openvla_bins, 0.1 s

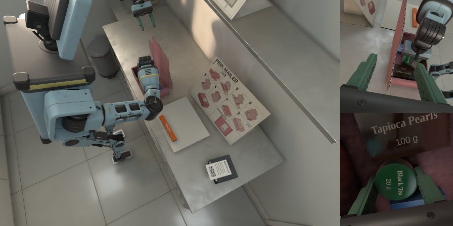R -142 -197 1260, -1 44 90, 91 -37 19, 57. L -125 -502 1093, 33 92 20, -90 37 -20, 60. Base. Camera 1071, 0 -43 -90

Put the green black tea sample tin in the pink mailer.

128 128 128 128 128 128 168 128 128 128 128 128 128 140 128 128 128
